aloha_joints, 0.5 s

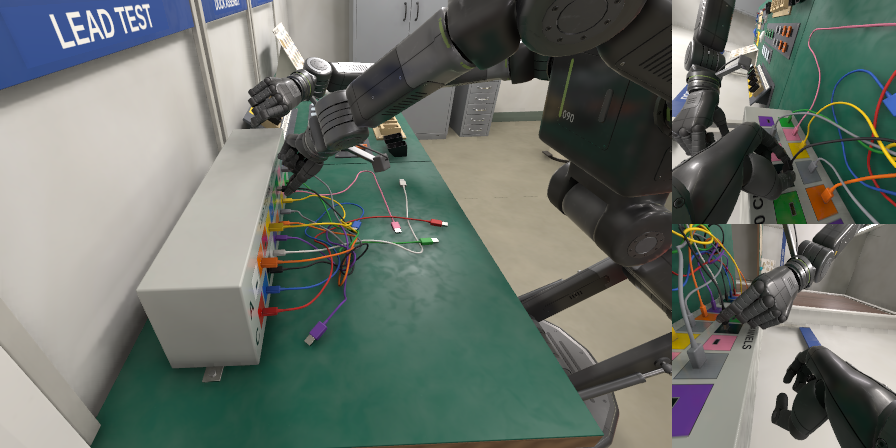R joints 79 34 -65 66 135 -30 -120, 728 -100 194, 84 34 -42, -17 91 38, 6, tips 17 32 106, 18 62 108, 6 43 74, -10 40 66, -21 39 59. L joints 123 6 -147 77 30 11 50, 646 -10 96, 59 -2 -81, 1 100 -2, 3, tips 15 -34 124, 17 -59 126, 7 -45 63, -10 -43 55, -22 -42 51. Torso joints 223. Base. Camera 572 622 431, -2 -83 -56, -100 4 -2
[2.153, 0.112, -2.559, 1.350, 0.528, 0.193, 0.873, 0.03, 0.015, -0.034, 0.124, 0.017, -0.059, 0.126, 0.007, -0.045, 0.063, -0.010, -0.043, 0.055, -0.022, -0.042, 0.051, 1.373, 0.588, -1.142, 1.160, 2.348, -0.521, -2.093, 0.07, 0.017, 0.032, 0.106, 0.018, 0.062, 0.108, 0.006, 0.043, 0.074, -0.010, 0.040, 0.066, -0.021, 0.039, 0.059, 0.223, 0.000, 0.000, 0.000]

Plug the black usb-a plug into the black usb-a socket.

[2.141, 0.125, -2.522, 1.379, 0.551, 0.093, 0.881, 0.00, 0.017, -0.053, 0.117, 0.019, -0.039, 0.117, 0.007, -0.045, 0.062, -0.010, -0.043, 0.055, -0.022, -0.042, 0.051, 1.373, 0.587, -1.142, 1.159, 2.349, -0.522, -2.094, 0.06, 0.017, 0.031, 0.107, 0.018, 0.062, 0.108, 0.006, 0.043, 0.073, -0.010, 0.040, 0.066, -0.021, 0.039, 0.059, 0.223, 0.000, 0.000, 0.000]
